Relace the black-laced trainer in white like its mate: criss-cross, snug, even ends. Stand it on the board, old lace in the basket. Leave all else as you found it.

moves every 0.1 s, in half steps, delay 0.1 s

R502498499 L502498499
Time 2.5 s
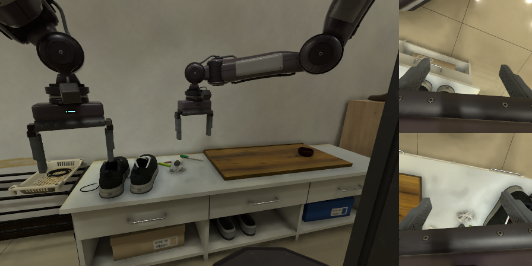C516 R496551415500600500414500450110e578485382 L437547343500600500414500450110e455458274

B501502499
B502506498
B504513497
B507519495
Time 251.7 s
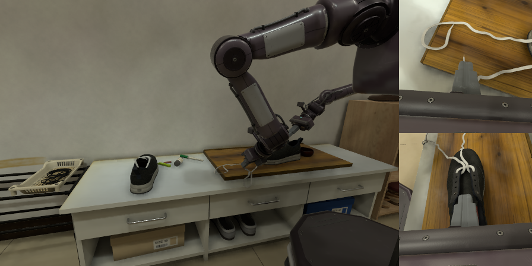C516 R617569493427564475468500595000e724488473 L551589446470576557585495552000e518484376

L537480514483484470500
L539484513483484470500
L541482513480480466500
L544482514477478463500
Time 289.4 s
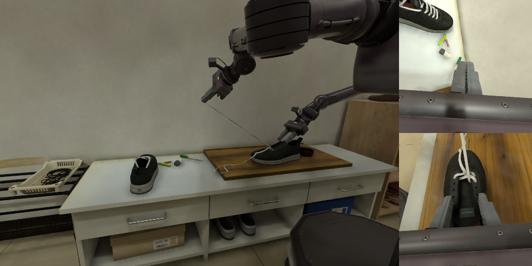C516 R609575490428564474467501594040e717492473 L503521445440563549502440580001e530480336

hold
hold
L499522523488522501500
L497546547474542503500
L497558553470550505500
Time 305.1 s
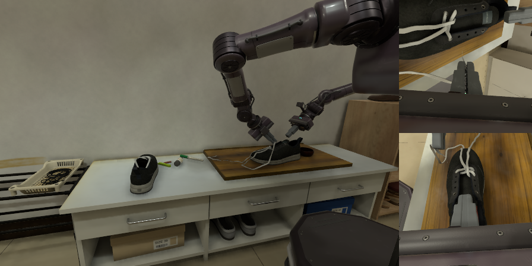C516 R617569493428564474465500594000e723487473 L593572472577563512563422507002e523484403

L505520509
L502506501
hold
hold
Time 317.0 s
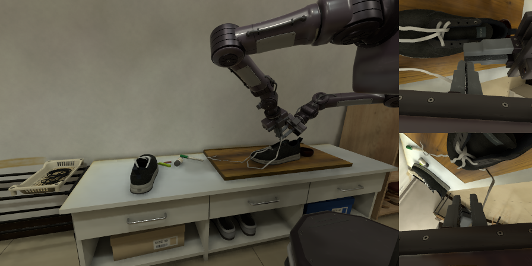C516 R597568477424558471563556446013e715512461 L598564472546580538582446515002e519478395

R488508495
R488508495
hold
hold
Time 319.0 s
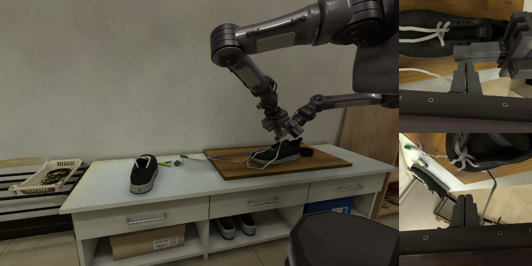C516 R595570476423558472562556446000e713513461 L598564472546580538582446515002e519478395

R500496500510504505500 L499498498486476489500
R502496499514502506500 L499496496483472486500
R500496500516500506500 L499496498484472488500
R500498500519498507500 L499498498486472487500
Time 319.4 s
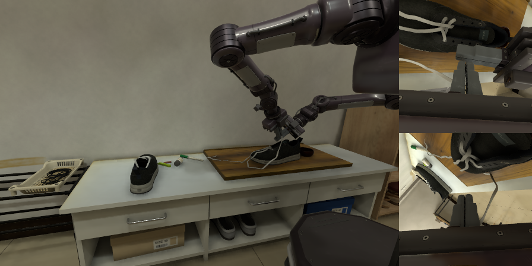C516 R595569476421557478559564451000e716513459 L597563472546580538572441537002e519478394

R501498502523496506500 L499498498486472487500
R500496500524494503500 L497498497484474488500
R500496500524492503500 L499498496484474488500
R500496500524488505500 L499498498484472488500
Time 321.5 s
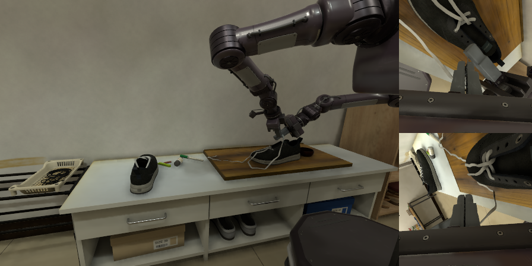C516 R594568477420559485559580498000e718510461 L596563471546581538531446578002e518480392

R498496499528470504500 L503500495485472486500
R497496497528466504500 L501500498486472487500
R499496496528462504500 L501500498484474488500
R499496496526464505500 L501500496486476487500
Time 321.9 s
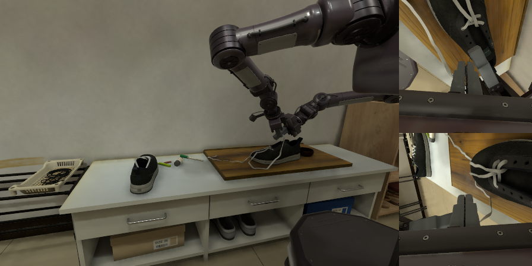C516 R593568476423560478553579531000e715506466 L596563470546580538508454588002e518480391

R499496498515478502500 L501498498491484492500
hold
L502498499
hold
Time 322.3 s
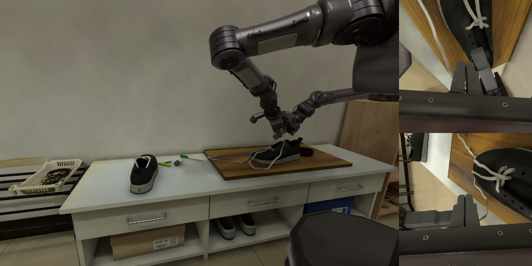C516 R593567476425561474549577541000e713504468 L596563470546580538500457590002e518480391

hold
hold
R502498499501500502500
hold
hold
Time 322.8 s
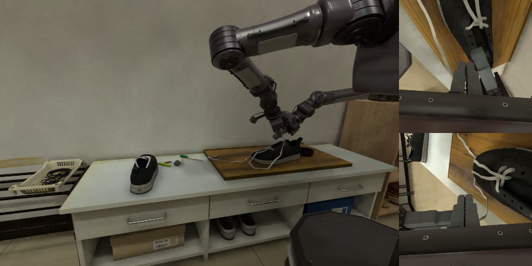C516 R593567476425561475548577541000e713504468 L596563470546580538500457590002e518480391

hold
hold
hold
R502500499500500500510
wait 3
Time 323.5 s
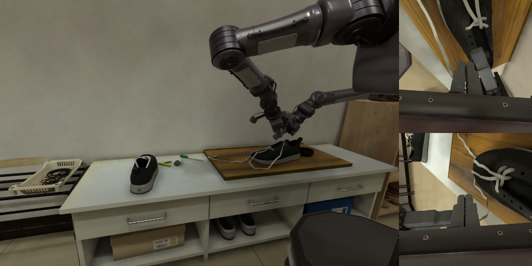C516 R593567476425561474548577541004e713504468 L596563470546580538500457590002e518480391

hold
hold
hold
hold
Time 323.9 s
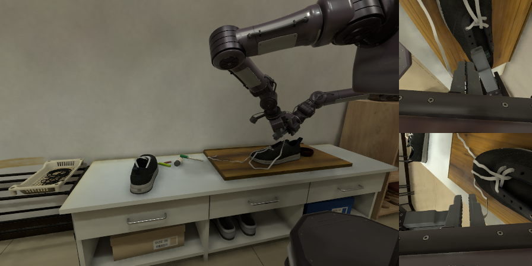C516 R593567476425561474548577541010e713504468 L596563470546580538500457590002e518480391

hold
hold
hold
R509492502
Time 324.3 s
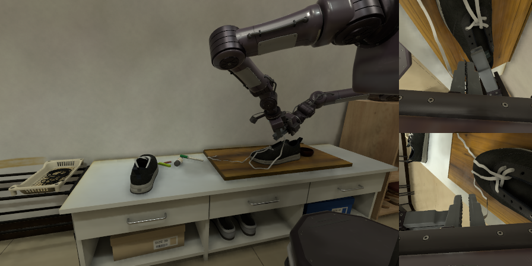C516 R593567476425561474548577541010e713504468 L596563470546580538500457590002e518480391

R520482505
R528480509504496501500
R529484512511490503503
R527494515523480508500 L501500502505516503500
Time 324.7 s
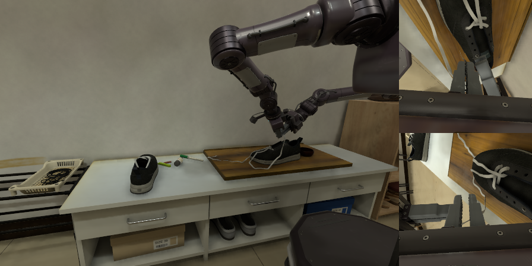C516 R598564478425561474546576546010e718501468 L596563470546580538500457590002e518480391

R528502519534472511500 L501504504510538507500
R529504521539466512500 L502506506515550508500
R527506521539464513497 L502506506515554508500
R527506519539466513496 L501506504515552508500e509496537
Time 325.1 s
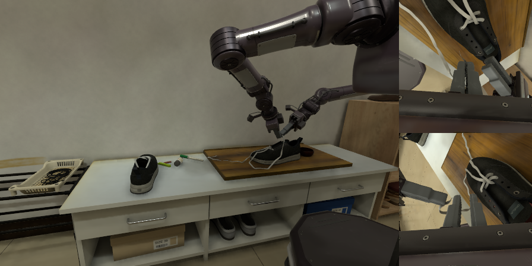C516 R604565483426562473525562575013e720497470 L596565471553580529533450580002e519480395

R529506521539466513500 L501506502515552508500
R529506521541464513500 L497514505515552508500
R527508521541464513497 L496526509515552508500
R527508521539466513500 L497534511515554508500
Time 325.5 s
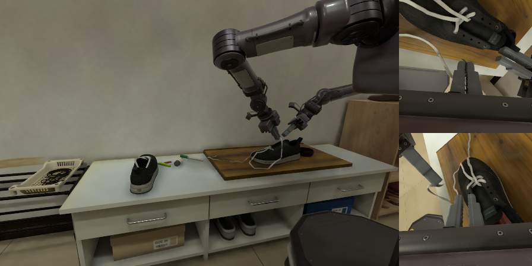C516 R610567488427563473497536593008e722492472 L596568473557580515563445554002e522480403

R527506521539466513500 L497536511515552508500
R527504521541466513497 L498524507510536505500
R527506521541466511500 L500508500505514503500
R520504513528476509500 L499500498
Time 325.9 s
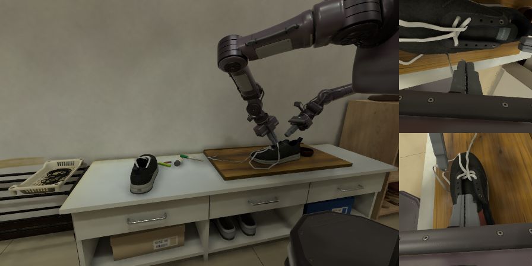C516 R616569493428564474470505595000e723488473 L595574475557582506577444531002e525481411

R507500504512490505500
L500500500500500500500
hold
L501498498
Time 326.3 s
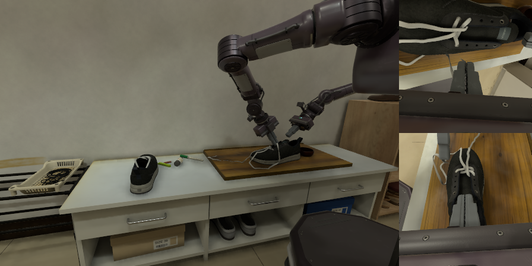C516 R617569494428564474465499594000e723487473 L595574475557582506577444531002e525481411

hold
hold
hold
hold
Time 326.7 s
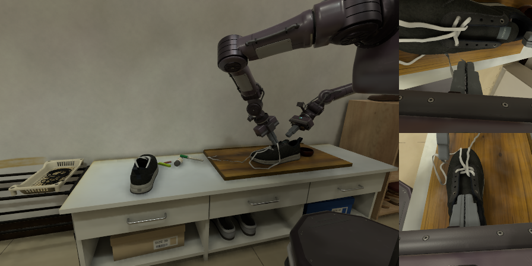C516 R617569494428564474465500594000e723487473 L595574474557582506577444531002e525481411

hold
R501498496
hold
hold
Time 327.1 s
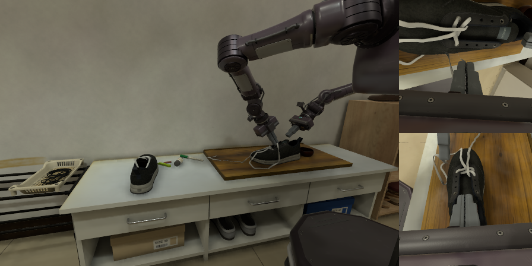C516 R617569493428564474465500594000e724487473 L595574475557582506577444531002e525481411

R500500500
hold
hold
hold
L504500499509520502500
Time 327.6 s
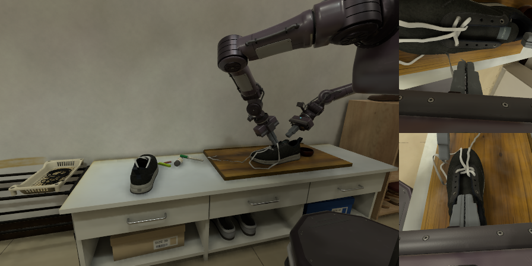C516 R617569493428564474465500594000e723487473 L595574475557582506577444531002e525481411

L506502498519540501500e512490526
L506502498521546500500
L506502498521546502500
L506502498521546502500
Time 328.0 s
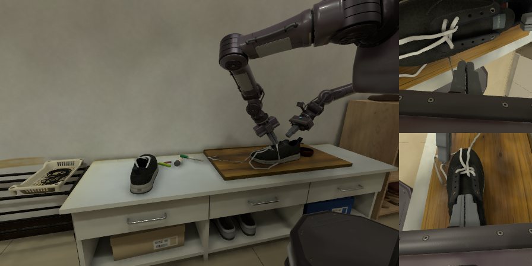C516 R617569493428564474465500594000e723487473 L596575474557582500582443496002e528479416

L504502499521546500500
L504502499519546501500
L502502501520542503500
L502500499513526500500
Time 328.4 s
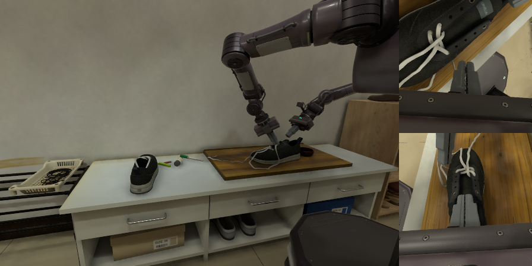C516 R617569493428564474465500594000e723487473 L597576475555583493575447460002e531476422

hold
hold
L502500499501500502500
hold
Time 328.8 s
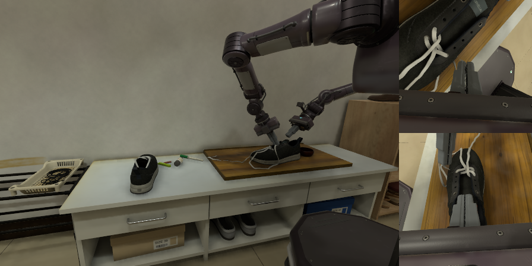C516 R617569493428564474465500594000e723487473 L597576475555583492573448456002e531476422

L501498498500500500500
L499498498
hold
hold
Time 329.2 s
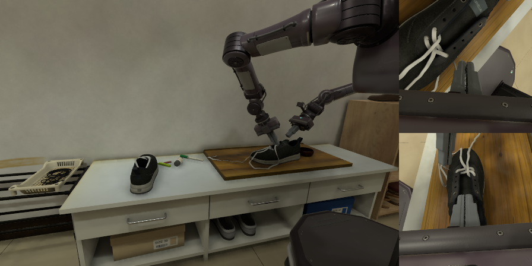C516 R617569493428564474465500594000e723487473 L597576475555583492573448456002e531476422

hold
L503498503
L504496505
L503496503
L502498501
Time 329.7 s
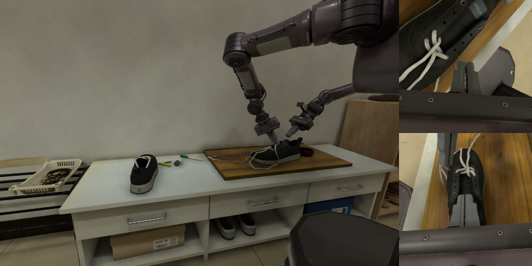C516 R617569493428564474465500594000e723487473 L598575476555583492573448456002e532476423

L502502501
L504508505
L504510507
L502508506
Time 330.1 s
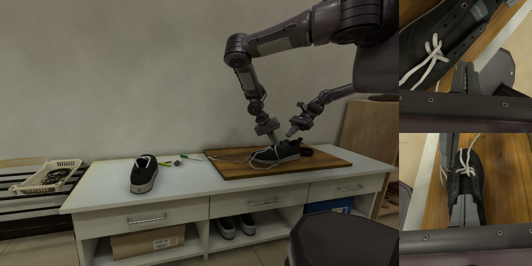C516 R617569493428564474465500594000e723487473 L598577477555583492573447456002e533477424

L501502504
hold
hold
hold
R493508496506500479500 L501500498
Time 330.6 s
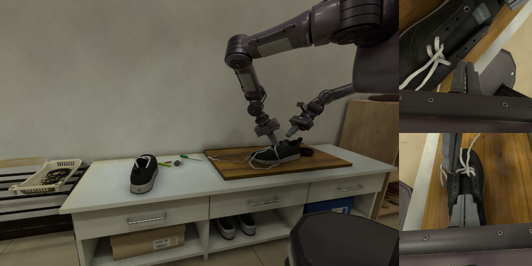C516 R617569493428564474465500594000e723487473 L598577478555583492573448456002e534477425

R485518492515500458500
R483520491518500453500
R488524493518500455500
R496528499512500469500
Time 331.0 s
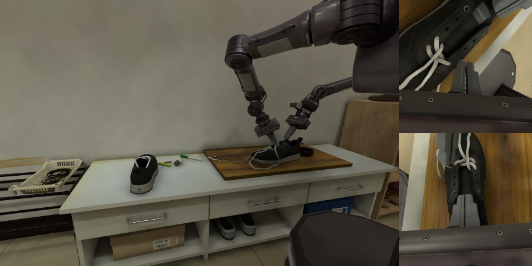C516 R614573492449584481465500594000e710482478 L598578477555583492573448456002e534477425

R500532500506500484500
R506540500
R506540500 L500498500502500499500
R509542502 L502502499513498500500
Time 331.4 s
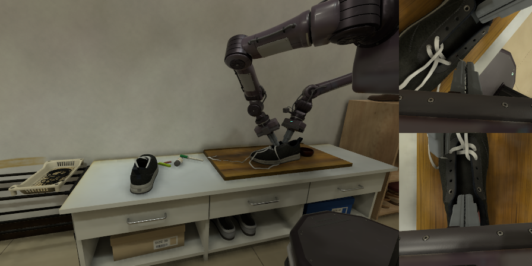C516 R614581492459590485465500594000e704484478 L598578477555583492573448456002e533477424

R509538502 L501506498525494499500
R506522500 L503506495532492497500
R504506499 L501506498532492497500
L502506499533494499500
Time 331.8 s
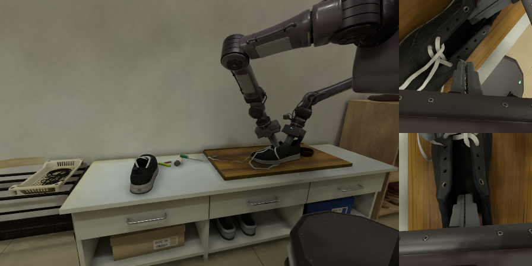C516 R615588493459590485465500594000e703487477 L599579477556582510574456450002e527480414

L502504501534498501500
L502504499532500501500
L500506500532502501500e491508478
Re494498502 L500504500530504504500
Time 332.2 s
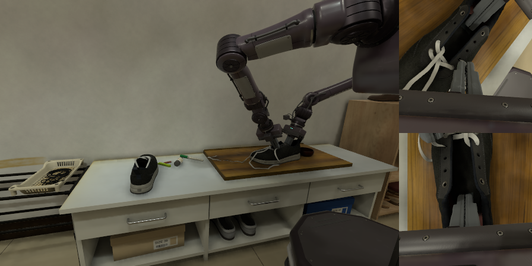C516 R615588492459590485465500594000e703487477 L599580477556577531575469442002e523481407

L499502502527504507500
L499504504514506513500
L498502509499508519500
L501500510487502520500
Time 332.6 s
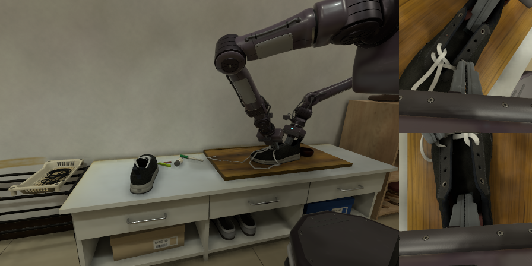C516 R615588492459590485465500594000e703486477 L598582478552576540574484435002e523481407

L502498508482492518500
L501496504486492510500
L500496500495498504500
hold
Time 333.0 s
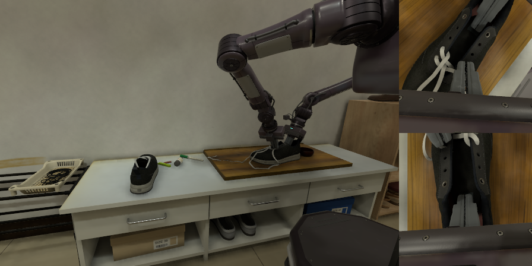C516 R615588492459590485465500594000e703486477 L598581480542584533577485438002e526480412

hold
hold
L501498498493498492500
L503498495487494483500
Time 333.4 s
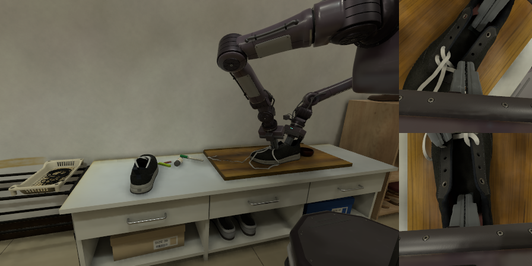C516 R615588492459590485465500594000e703486477 L598581480544584532577482439002e525480411

L501498496484494480500
L501496496483494478500
L501496496483494478500
L501498496484494480500
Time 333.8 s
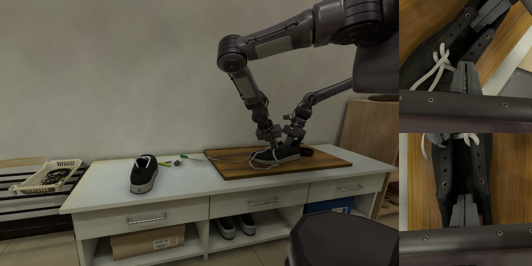C516 R615588492459590485465500594000e703486477 L598581479556579523575462447002e525481411

L503496497486494479500
L503494497486494481500
L501496496490496488500
hold
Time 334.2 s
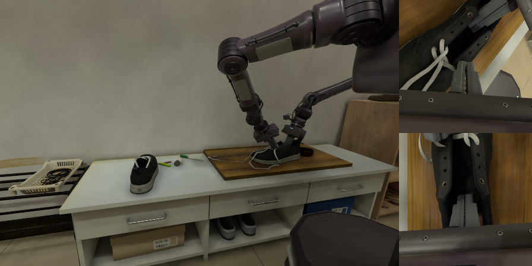C516 R615588492459590485465500594000e703486477 L598580478566573518572447454002e526483410

hold
hold
R499488498496500514500
R500476500490500530500
R504470499487500535500
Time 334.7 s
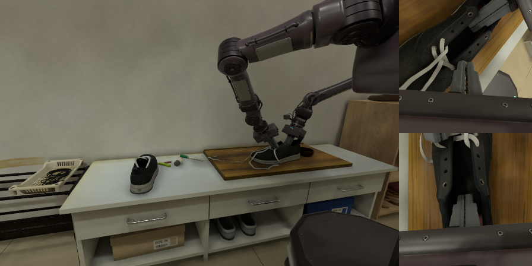C516 R615586492453586482465500594000e708488476 L598580478566573518571447454002e526483410

R502470499489500532500
R502482499494500521500
hold
hold
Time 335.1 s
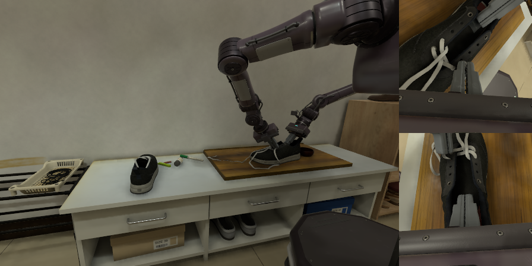C516 R616582493437574477465500594000e715489475 L598580478566573518572447454002e526483410

hold
L502500499508502500500
L502502499517502501500
L499502498521502500500
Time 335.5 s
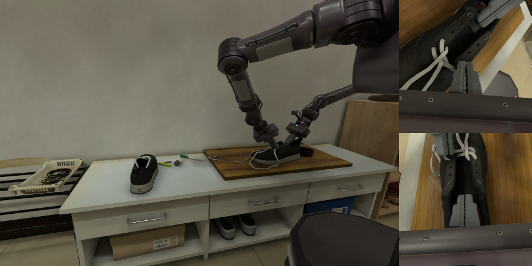C516 R615582493437574477465500594000e715489475 L598581479566572521571449451002e525483409

L499500496520502498500
L499500498520502498500
L501502498520502498500
L501502498519502501500
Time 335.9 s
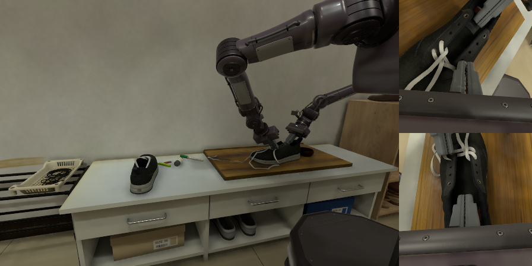C516 R615582493437574477465500594000e715489475 L598581478567568531570457443002e524485404

L501500498519502501500
hold
hold
hold
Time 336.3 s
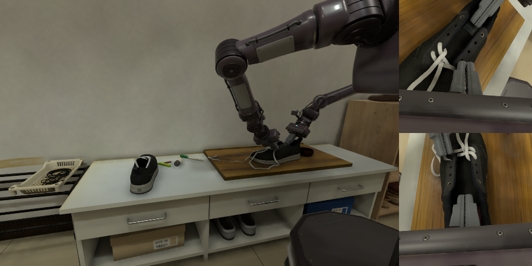C516 R615582493437574477465500594000e715489475 L598581478567564537569463438002e523486402

R499494498498500501500
R499490498499500502500
R499488498
R499490498499500502500
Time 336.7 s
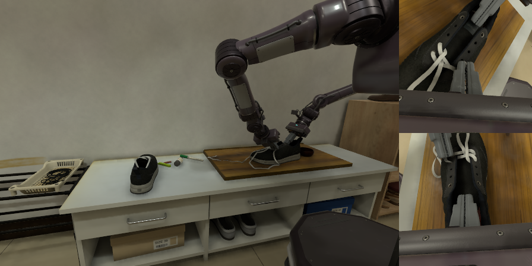C516 R615580492437574477465500594000e716489475 L598581478567564537569463438002e523486402

R500490500499500504500
R500490500
hold
hold
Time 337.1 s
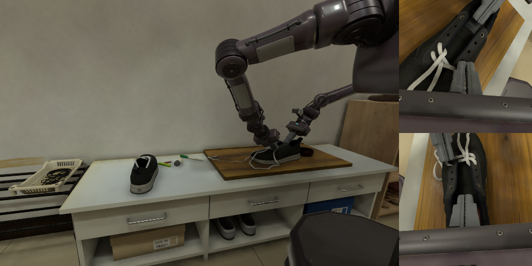C516 R615579492435572476465500594000e716489475 L598581478567564537569463438002e523486402

hold
R499494498499500502500
R499490498
R499490498499500502500
R499490498499500502500
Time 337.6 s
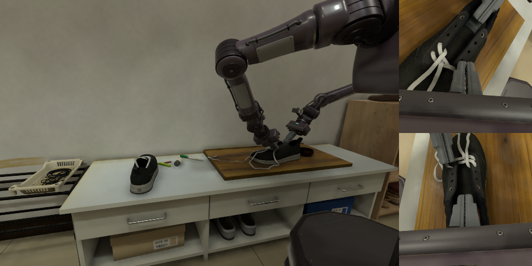C516 R615578492434571476465500594000e717489474 L598581478567564537569463438002e523486402

R499490498499500504500
R499490498
R499494498
hold
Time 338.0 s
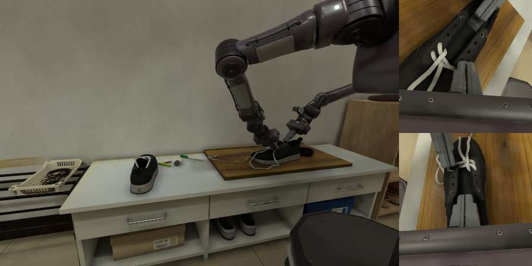C516 R614576492433570475465500594000e718488474 L598581478567564537569463438002e523486402

hold
L501498498488498503500
L501494498475496507500
L502492501469496509500
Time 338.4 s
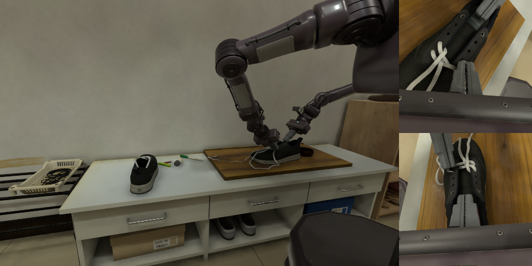C516 R614576492433570475465500594000e718488474 L598581478566568533571460441002e523484404

L504492501469496507500
L504492499469496507500
R501496498 L501490498471496508500
R502490499 L499490496471502507500
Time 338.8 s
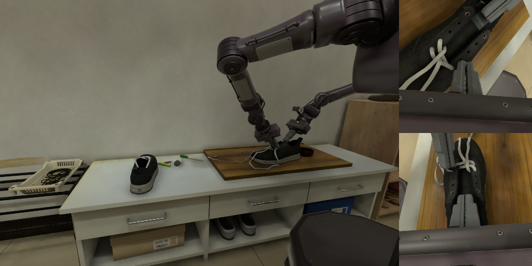C516 R614576492433570475465500594000e718488474 L599580478561577518575452454002e526482412

R504480501499500502500 L501488496470506503500
R511470503496500507500 L499486496471506500500e527484548
R518464505495500512500 L498484494475506499500
R514476504496500509500 L498488494485504500500
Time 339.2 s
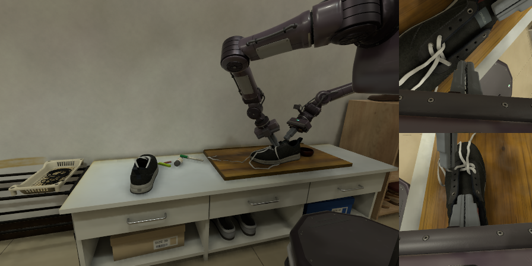C516 R616571493430567474466500594000e722487474 L598577477560580499574444463002e531479421

R504492499499498504500
hold
R499498498
R502494499 L502496499
